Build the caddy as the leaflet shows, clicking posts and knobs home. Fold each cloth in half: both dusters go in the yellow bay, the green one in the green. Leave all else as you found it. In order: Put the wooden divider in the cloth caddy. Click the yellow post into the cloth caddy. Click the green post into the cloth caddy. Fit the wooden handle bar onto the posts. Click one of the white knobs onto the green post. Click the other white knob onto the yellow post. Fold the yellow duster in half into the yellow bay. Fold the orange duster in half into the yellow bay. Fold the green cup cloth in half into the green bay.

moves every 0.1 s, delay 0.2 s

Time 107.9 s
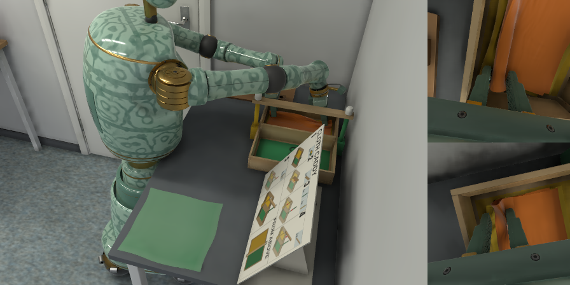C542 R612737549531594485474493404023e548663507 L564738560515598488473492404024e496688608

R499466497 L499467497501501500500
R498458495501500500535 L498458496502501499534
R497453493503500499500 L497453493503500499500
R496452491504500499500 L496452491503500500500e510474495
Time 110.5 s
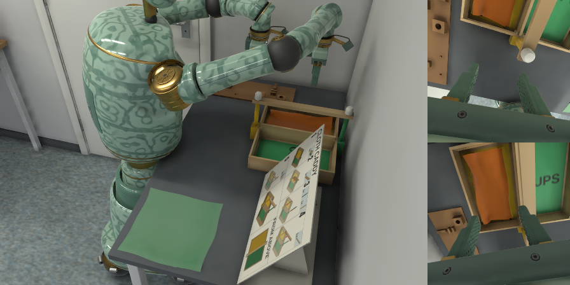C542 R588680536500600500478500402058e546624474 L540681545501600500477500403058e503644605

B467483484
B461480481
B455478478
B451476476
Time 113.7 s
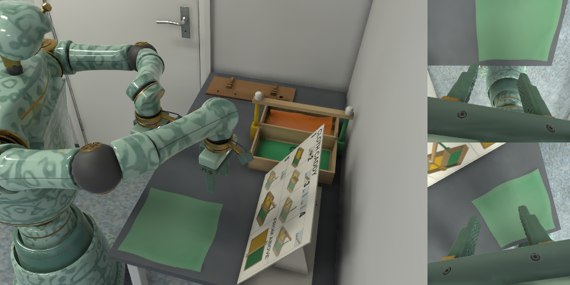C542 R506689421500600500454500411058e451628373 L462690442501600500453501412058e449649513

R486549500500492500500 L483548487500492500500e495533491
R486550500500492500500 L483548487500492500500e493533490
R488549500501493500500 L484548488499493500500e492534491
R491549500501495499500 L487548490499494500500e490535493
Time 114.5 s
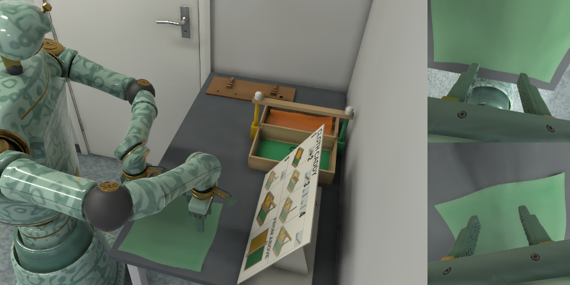C542 R497730421500600501472501404058e454649369 L449730432500600499472499404058e444678506

R500516500 L500517500
R500510500 L500512500
R499507500 L500508500
R499506500 L499506500
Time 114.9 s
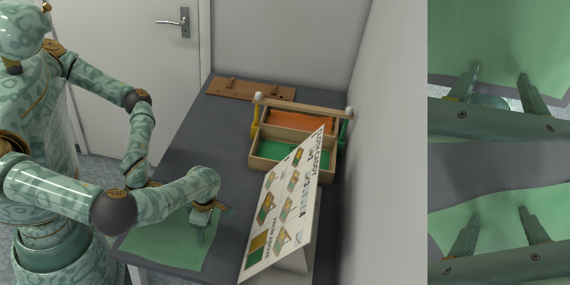C542 R497742421500600501473501404058e454656371 L449742432500600499473499404058e440685505

L499503500
hold
hold
R500503500500500500490 L499503501500500500490
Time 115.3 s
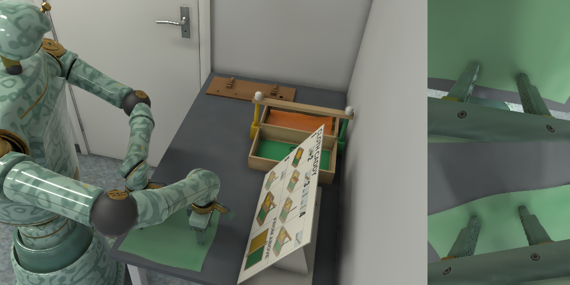C542 R497743421501600501473501404058e454656371 L449744432501600499472499404058e440686505

R501503500500500500490 L499502501500500500490
R501503500500500500490 L498502501500500500490
R502503499500500501490 L498502501500500500490
R502503499500500500490 L498502501500500500490
R502503499500500500490 L498502501500500501490
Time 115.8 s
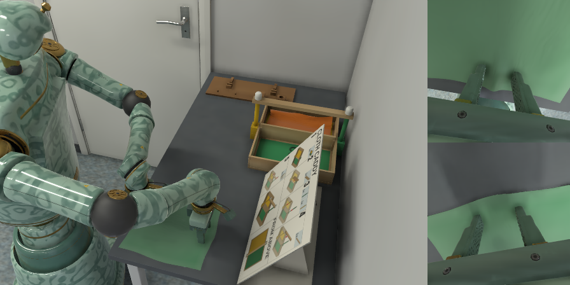C542 R497743421501600501473501404048e455656371 L449744432501600499472499404039e440686505

R502503499500500500490 L498502501500500501490
R502503499500500500490 L497502501500500501490
R502503499500500500490 L497502500500500500490
R503503499500501500490 L497502500500500500490
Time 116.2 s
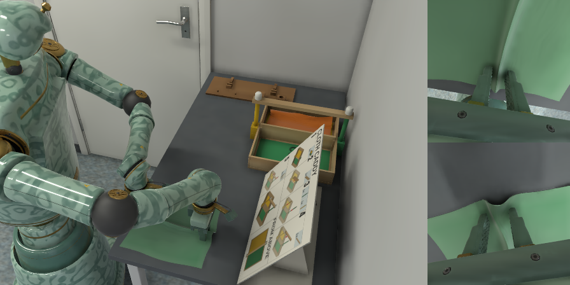C542 R497743421500600501473501404029e455657371 L448744432501600498472499404020e440686506

R503503499500500499490 L497502500500500501495
R503503499500500499490 L497502501500500501495
R502503499500500500494
R502503499500500500494
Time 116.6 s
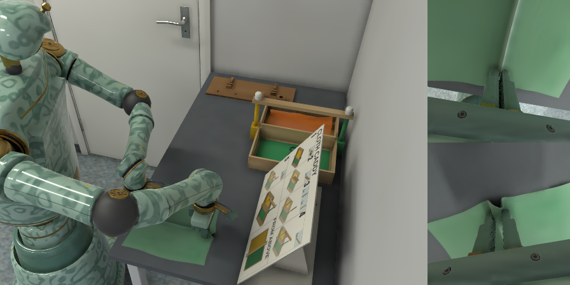C542 R498743421500600501473501404012e455657371 L448744432501600498472499404003e440686506

hold
R502503498499500499500
hold
hold
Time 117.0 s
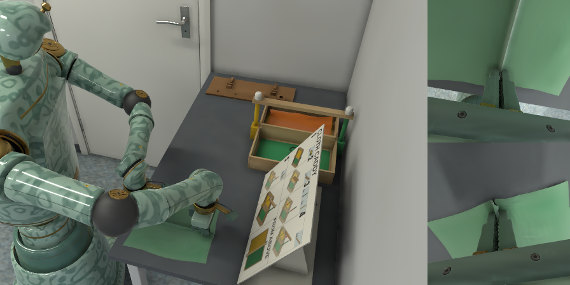C542 R498743421500600501473501404004e455657372 L448744432502600498472499404003e440686506

hold
R500494499 L500494500
R499483499 L501483500
R499468500 L500469499
R499458500 L499459500e510476499
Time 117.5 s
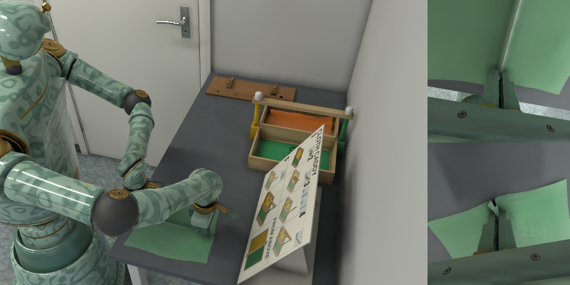C542 R498742421500600501473501404003e455655371 L448742433501600498472499404003e441684506

R499452500 L499453500e510471499
R499451501 L500452501e510467499
R501449504500500500500 L501450503e510463502
R502451508500500499500 L501452508e509464506
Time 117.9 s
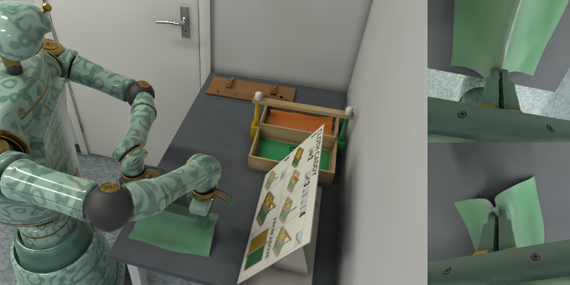C542 R497724421500600501473501404003e453644368 L448725433501600498472499404003e446672506

R504456518499500497500 L504457517500500499500e507468516
R507461527498500495500 L506462526500499498500e506472525
R508468534498499494500 L508469533499499497500
R509475536498499493500 L509475536499499497500
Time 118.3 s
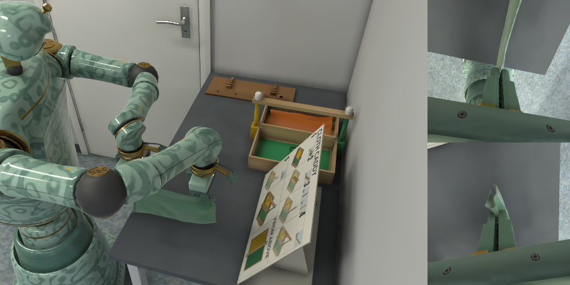C542 R499705426504600500473501404003e453634372 L450706438502600498472499404003e449658513

R508481531498499494500 L508481530500500497500
R506486523499500495500 L505487522500500498500
R503492511 L502493511
R501497503500500499500
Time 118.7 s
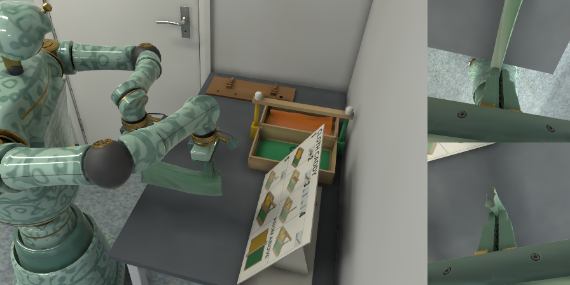C542 R502695440512599497474500403003e455629383 L453696451507600497473499404003e449652526

hold
hold
R499500500
hold
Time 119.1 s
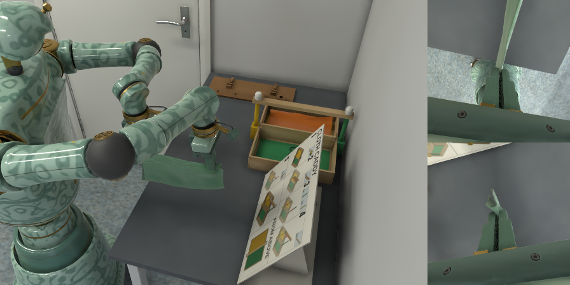C542 R502694442514599497474501403003e455629384 L454695453507600497473499404003e449651527

hold
hold
B503501501
B505503501
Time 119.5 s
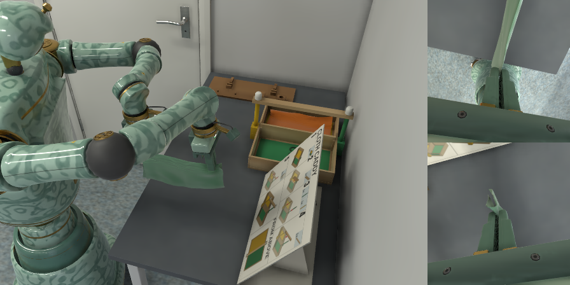C542 R502694442514599497474501403003e455629384 L454695453507600497473499404003e449651527

B507504501
L500500501 B508505502
B510506503
B512507503
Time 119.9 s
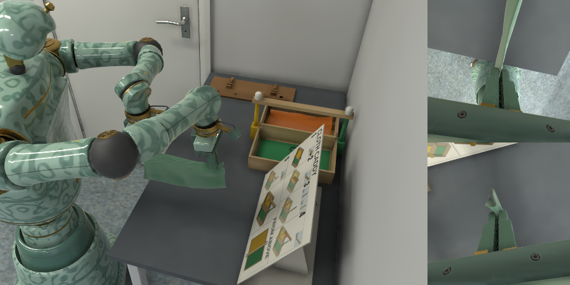C542 R505694444514599497474501403003e458629386 L456695455507600497474499404003e451651529

B514507503
B516508504
B517509504
B519511505
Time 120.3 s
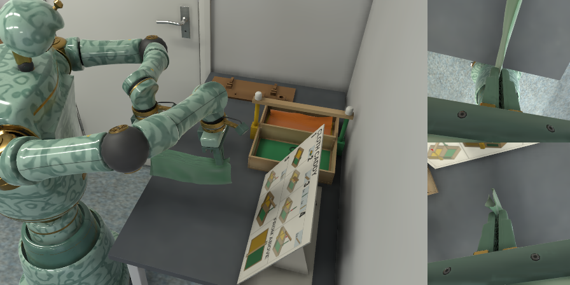C542 R510694448514599497475501403003e464629391 L461695459507600497475499403003e456651533

B520511505
B521512505
B521512505
B522513505
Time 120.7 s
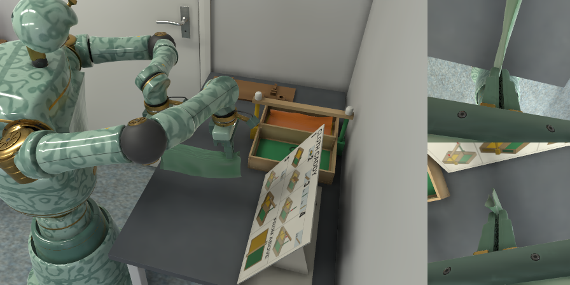C542 R517694456514599497477501403003e473629398 L469695466507600497476499403003e463651540

B523513506
B525513506
B525513506
B525514506
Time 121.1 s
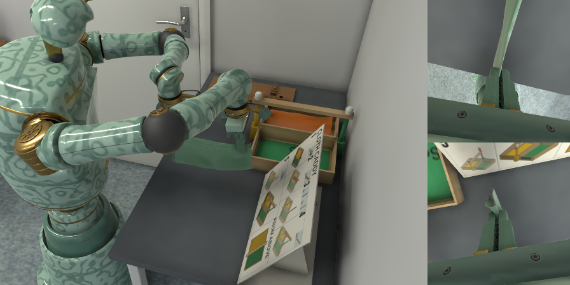C542 R526694465514599498478501402003e483629406 L477695474507600497478499403003e471651548

B524514506
B524514506
B524513506
B524513506
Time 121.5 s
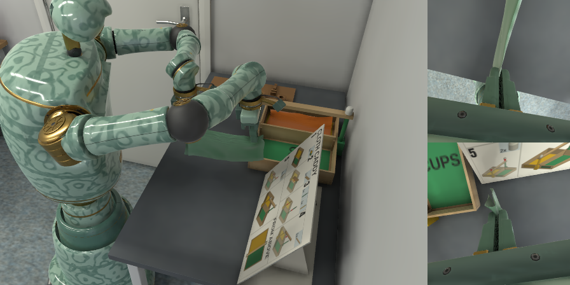C542 R536694475514599498480501402003e494629415 L487695483507600497479499402003e479651557

B523513506
B522513506
B521512505
B521511505
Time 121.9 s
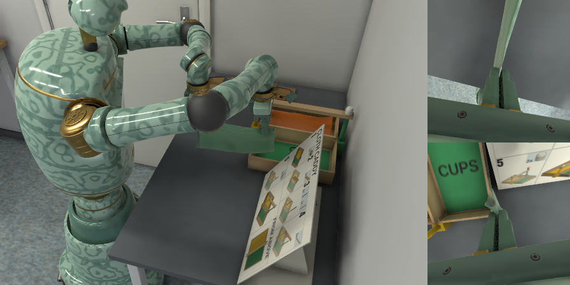C542 R545694484514599498482501402003e503629424 L496695491507600498481499402003e486651566

B520510504
B518510504
B516509504
B514508504
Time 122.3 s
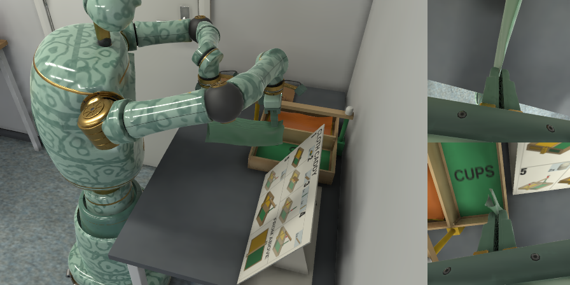C542 R553694492514599498483501401003e512629431 L504695499507600498482499402003e493651573

B513507503
B511507503
B510506503
B508504502
